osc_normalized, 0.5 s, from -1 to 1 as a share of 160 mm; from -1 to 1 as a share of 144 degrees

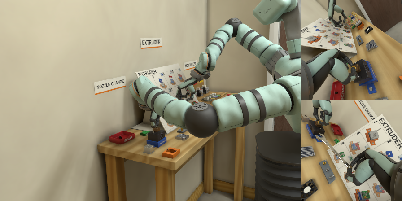R 502 -136 123, -1 0 -100, 99 10 -1, 0, tips 15 29 91, 15 49 92, 5 29 64. L 582 77 68, 0 -5 -100, -2 100 -5, 0, tips 14 -30 90, 15 -47 92, 5 -32 59. Base. Camera 295 1051 404, 29 -93 -22, -96 -29 -4

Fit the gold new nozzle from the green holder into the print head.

[0.000, 0.000, 0.000, 0.000, 0.000, 0.000, 1.00, 0.000, 0.000, 0.000, 0.000, 0.000, 0.000, 0.000, 0.000, 0.000, -0.005, -0.016, -0.002, -0.002, 0.002, -0.267, 1.00, 0.000, 0.000, 0.000, 0.000, 0.000, 0.000, 0.000, 0.000, 0.000, 0.000, 0.000, 0.000]
